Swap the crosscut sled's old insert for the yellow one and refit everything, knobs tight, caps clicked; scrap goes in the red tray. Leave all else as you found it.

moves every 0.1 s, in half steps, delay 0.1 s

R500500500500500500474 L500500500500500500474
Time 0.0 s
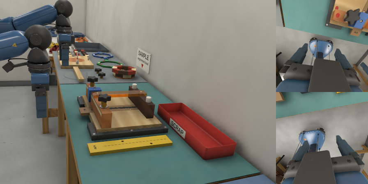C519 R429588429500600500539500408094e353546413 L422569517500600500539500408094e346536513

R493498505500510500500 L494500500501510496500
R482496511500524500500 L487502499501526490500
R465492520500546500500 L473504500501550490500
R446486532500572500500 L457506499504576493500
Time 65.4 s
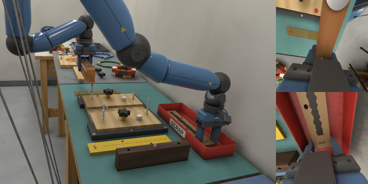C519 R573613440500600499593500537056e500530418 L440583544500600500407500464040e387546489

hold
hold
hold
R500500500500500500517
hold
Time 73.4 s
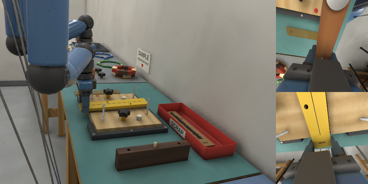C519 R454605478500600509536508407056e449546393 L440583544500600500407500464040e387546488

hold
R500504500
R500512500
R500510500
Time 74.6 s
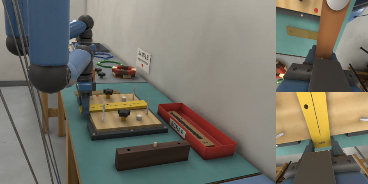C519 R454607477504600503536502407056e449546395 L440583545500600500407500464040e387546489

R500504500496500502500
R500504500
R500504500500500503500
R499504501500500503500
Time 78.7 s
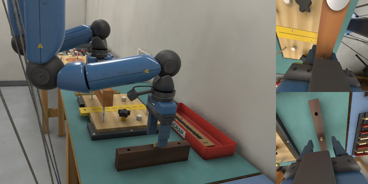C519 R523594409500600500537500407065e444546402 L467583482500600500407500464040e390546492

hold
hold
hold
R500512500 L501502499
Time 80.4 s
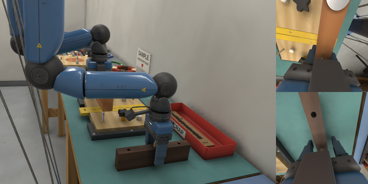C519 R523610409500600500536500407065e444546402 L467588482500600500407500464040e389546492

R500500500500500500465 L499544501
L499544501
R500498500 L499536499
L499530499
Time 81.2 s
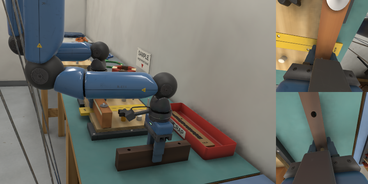C519 R523610409500600500536500407034e444546402 L467604482500600500407500464040e387546492

hold
L497500500500500500524
hold
hold
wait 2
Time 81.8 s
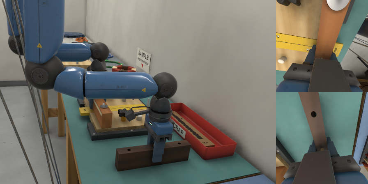C519 R523610409500600500536500407034e444546402 L467605482500600500407500464040e387546492

L500500500
R499496501 L500496500
R500480500 L500480500
R500460500 L500460503
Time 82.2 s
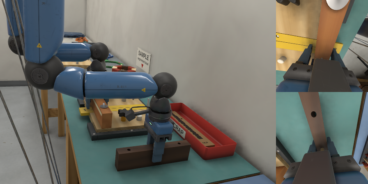C519 R523610409500600500536500407034e444546402 L467605482500600500407500464064e387546492

R499432504 L495434514
R496406513 L490416532500494500500
R494400530500494500500 L484426556500464500500
R494410551500484500500 L477446579500434500500
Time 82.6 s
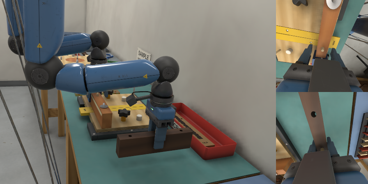C519 R523595410500600500536500407034e444546401 L466591486500600500407500462064e387546492

R491434575500464500500 L470470595501422501500
R488456593501444499500 L471490603501422501500
R487476602501440499500 L469500605500424500500
R486488607501444499500 L469500605500424500500
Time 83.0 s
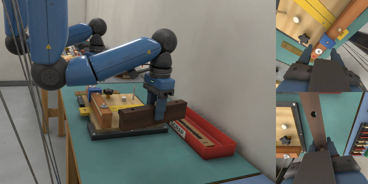C519 R521581423501600500554499416034e448546402 L461583502500600500434500425064e384546491

R486494607500446500500 L469500605501424501500
R486496607500446500500 L469504605501424501500
R486496607501446501500 L471514603501420501500
R485496608501446501500 L473530597501418501500
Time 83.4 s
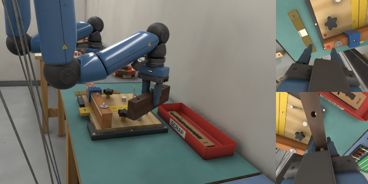C519 R518579449502600500587499450034e455546406 L454583528500600500493500400064e387546490

R485496608499446501500 L478556577501442501500
R485496608499446501500 L483578555501472501500
R485496605501448501500 L490574529503490500500
R485496605501448501500 L496556510501496499500
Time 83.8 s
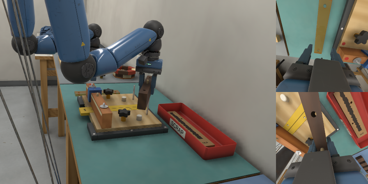C519 R515578472500600499599500489034e463544417 L449595545500600500535500406064e390546492

R486496604500448500500 L497534500
R487498597500452500500 L499516499
R490506570503466500500
R495512541503480500500
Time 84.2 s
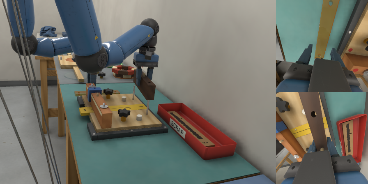C519 R513578492500600499597500523034e469539431 L449603547500600500536500407064e390546492

R498512517500490500500
R499506504
hold
hold
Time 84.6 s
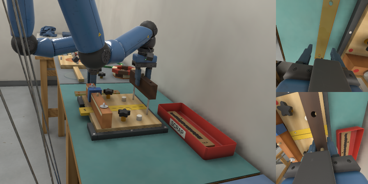C519 R512581500500600499593500536034e470538434 L449603547500600500536500407064e390546492

hold
hold
R500502497 L499518501
R501504496 L500536500
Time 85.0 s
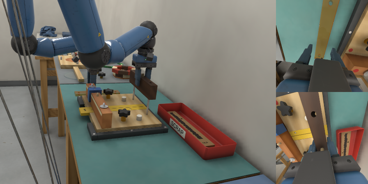C519 R512581500500600500593500536034e470538434 L449603547500600500536500407064e390546492

R500508497 L500544500
R499510499 L500544500500502500500
R499510499 L499530499
R500510500 L499514499
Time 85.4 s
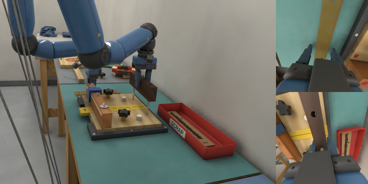C519 R512583500500600500593500536034e470538434 L449611547500600500536500407064e390546492

R500506500
L500500500
hold
hold
hold
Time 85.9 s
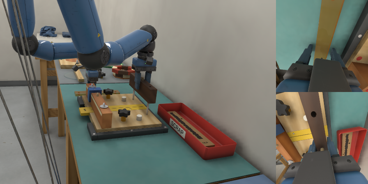C519 R512585500500600500593500536034e469539433 L449614547500600500535500406064e390546493

hold
R500512500500502500500 L500498500500500500466
R500528500
R499548499
R499562499 L499500499
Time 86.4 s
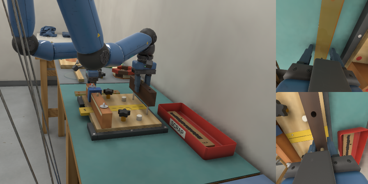C519 R512590500500600499593500536034e469539433 L449614547500600500535500406053e390546493

R500556500
R500538500
R500518500
R500508500
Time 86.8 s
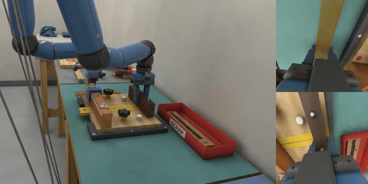C519 R512601500500600499593500536034e469539433 L449614547500600500535500406043e390546492

hold
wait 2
R500500500500500500518
hold
hold
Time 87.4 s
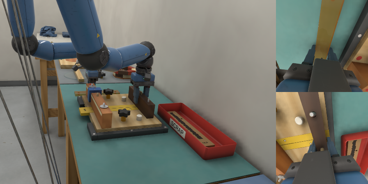C519 R512601500500600500593500536034e469539433 L449614547500600500535500406043e390546492

hold
hold
hold
R499490499 L500490500
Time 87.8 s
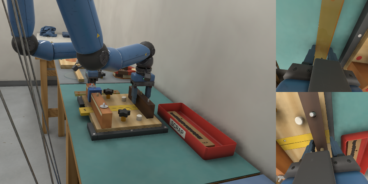C519 R512601500500600500593500536052e469539433 L449614547500600500535500406043e390546492

R499474499 L500472500
R500454494 L501444499
R499432486500502500500 L503416497
R499434472500522500500 L508402486
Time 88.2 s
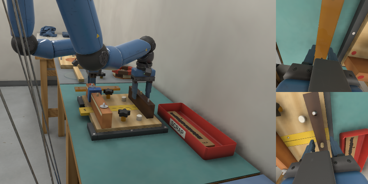C519 R512594499500600500594500535052e469539432 L449606546500600500535500406043e390547492

R498458460500558500500 L517402470
R498482449500582500500 L528416449
R500494441500590500500 L539438430
R501500433500592500500 L549462417
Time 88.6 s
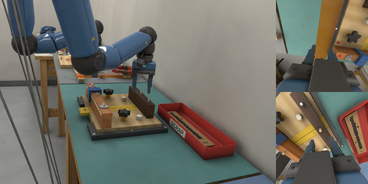C519 R512586491500600500600500498052e467541427 L452588540500600500536500407043e390546492

R498502431500594500500 L553482410
R499506434500592500500 L554494406
R500510441500592500500 L554500406500498500500
R499522448500580500500 L554500406
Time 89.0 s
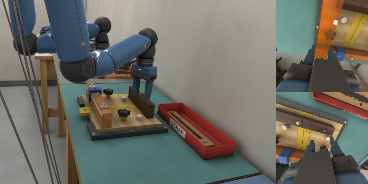C519 R512587475501600500568500427052e461545416 L465582518499600501536501407043e392546493

R498542458499556501500 L554500406
R500552470499532501500 L554500408
R501550484500514500500 L554500411
R500536494 L545506424
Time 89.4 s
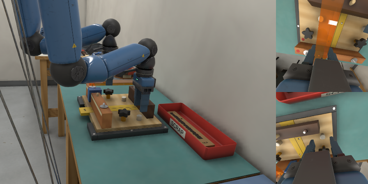C519 R511596467500600500537500407052e457546410 L476582498499600501536501407043e398546493

R499518499 L529514451
R499506501 L516518474
L507512490
L500506500
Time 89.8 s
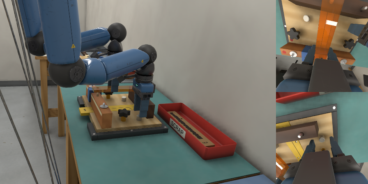C519 R512600466500600500536500407052e456546409 L482585488499600501536501407043e404545491

L499502501
hold
hold
R501510499 L500502500
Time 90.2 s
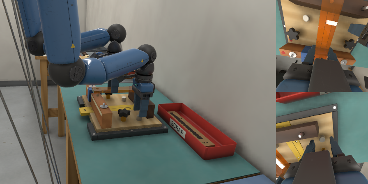C519 R511600466500600500536500407052e456546409 L481586488499600500536501407043e404545491

R500522500 L500504500
R500524500 L499508501
R500522500 L499512501
R500514500 L500516500
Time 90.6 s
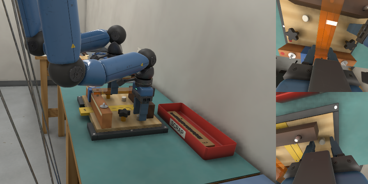C519 R512604466500600500536500407052e456546409 L481588488499600500536501407043e404545491

R500506500 L500518500
R500502500 L500514500
L500508500
hold
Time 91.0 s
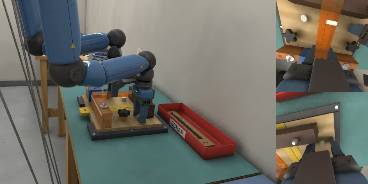C519 R512606466500600500536500407052e456546409 L482591488500600500536500407043e403546491

L499502499500500500500
hold
hold
L500498500
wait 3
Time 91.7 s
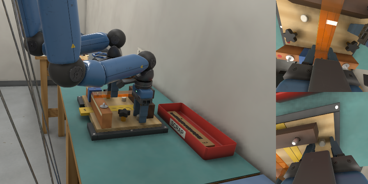C519 R512606466500600500536500407052e456546409 L482591488500600500536500407043e403546491

L500500500500500500513
hold
hold
hold
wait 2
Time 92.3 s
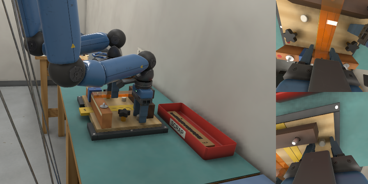C519 R512606466500600500536500407052e456546409 L482591488500600500536500407056e403546491

L500494500
L499480499
L502474504
L509480519
L517490540
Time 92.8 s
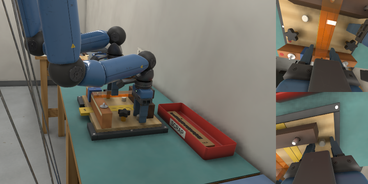C519 R512606466500600500536500407052e456546409 L482588489500600500536500407056e404545491

L530498565
L539504585
L539506587
L533514574
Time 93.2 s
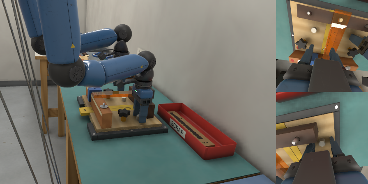C519 R512606466500600500536500407052e456546409 L488587502500600500536500407056e410544494

L522532547
L509548519
L502550504
L499540501
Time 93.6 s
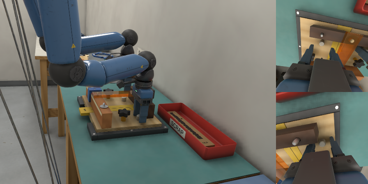C519 R512606467500600500536500407052e456546409 L493594513499600500536500407056e415543497

L499522499
L500510500
hold
hold
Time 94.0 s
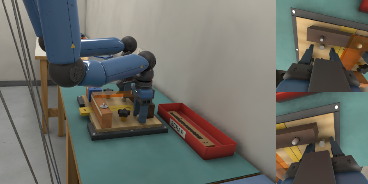C519 R512606466500600500536500407052e456546409 L493600513500600500536500407056e415543497

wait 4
L499500499
hold
hold
L500510500
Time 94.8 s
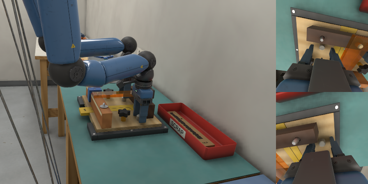C519 R512606466500600500536500407052e456546409 L493600513500600500536500407056e415543497

L500522500
L500524500
L500520500
L501514501
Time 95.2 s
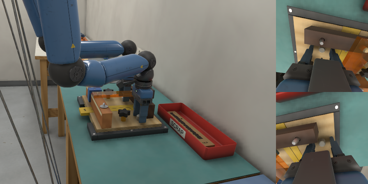C519 R512606466500600500536500407052e456546409 L493604513500600500536501407056e415543497

hold
L500502500
hold
hold
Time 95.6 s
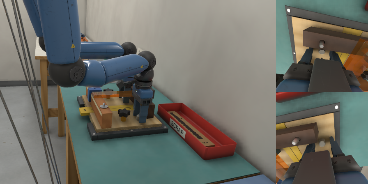C519 R512606466500600500536500407052e456546409 L493606513500600500536500407056e415543497

hold
R500500500500500500460 L500498500500500500460
L500498500500500500460
L500500500500500500460
L500500500500500500461
hold
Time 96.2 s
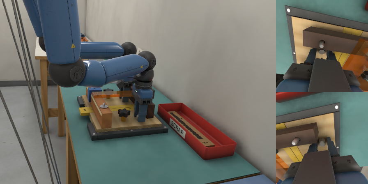C519 R512606466500600500536500407029e456546409 L493606513500600500536500407030e415543497

hold
hold
hold
hold
hold
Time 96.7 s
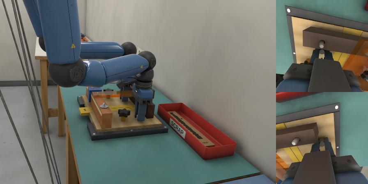C519 R512606466500600500536500407021e456546409 L493606513500600500536500407021e415543497

hold
hold
R499488499 L499490499
R499470499 L499472499
R499444501 L500446500
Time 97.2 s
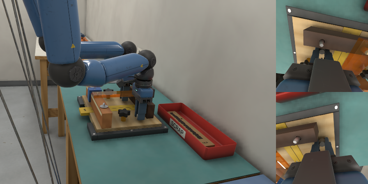C519 R512604466500600500536500407021e456546409 L493604513500600500536500407021e415543497

R502416504 L500420500
R511406518 L512410508
R524418541 L531418520
R534442558 L545436528
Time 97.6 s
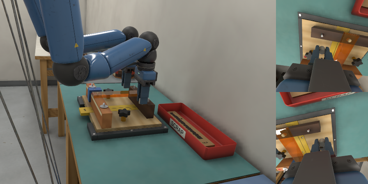C519 R513586469500600500536500407021e458546411 L495587514500600501536500407021e417542497

R537464561 L551460530
R529482545 L539480525
R512496522 L517494511
hold
